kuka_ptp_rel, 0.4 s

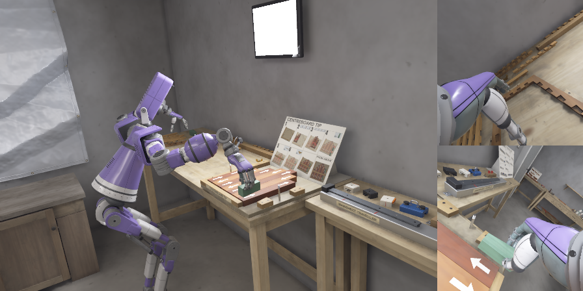R joints 129 108 -79 84 55 -87 56, 280 -739 120, 1 1 -100, 11 -99 -1, 28, tips 14 26 124, 22 68 125, 4 69 125, -12 70 122. L joints 137 90 -81 126 82 -80 37, 438 342 151, 0 0 -100, -100 0 0, 96, tips 15 12 123, 21 -106 124, 4 -106 125, -13 -107 122. Torso joints 349. Base. Camera -442 -1888 703, 45 85 -28, 87 -49 -10

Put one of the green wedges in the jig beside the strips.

R: PTP_REL {A1 -1.25, A2 0.92, A3 -3.54, A4 -0.38, A5 0.46, A6 3.87, A7 2.73}
R: GRIP(12.4)
L: PTP_REL {A1 -0.01, A2 0.01, A3 0.00, A4 0.05, A5 -0.01, A6 0.00, A7 0.04}
